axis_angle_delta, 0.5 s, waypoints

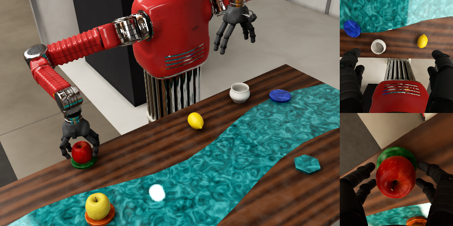R 276 -585 48, 0 0 -100, 49 87 0, 78, tips 19 -47 146, 18 47 147, -18 46 147, -18 -48 147. L 392 35 335, 0 0 -100, 0 -100 0, 126, tips 18 74 147, 18 -74 147, -18 -74 147, -18 74 147. Camera 1339 -845 955, -69 42 -59, 55 83 -5

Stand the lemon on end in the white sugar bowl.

right position: 0.0 0.0 4.3; rotation: 0.53 -0.66 -0.53 0.2; gripper: 9.4; thumb: 0.0 -0.9 0.0; index: 0.0 0.9 0.0; middle: 0.0 1.0 0.0; ring: 0.0 -0.8 0.0
left position: -1.1 -2.5 -3.9; gripper: 11.4; thumb: 0.0 -1.1 0.0; index: 0.0 1.1 0.0; middle: 0.0 1.1 0.0; ring: 0.0 -1.1 0.0
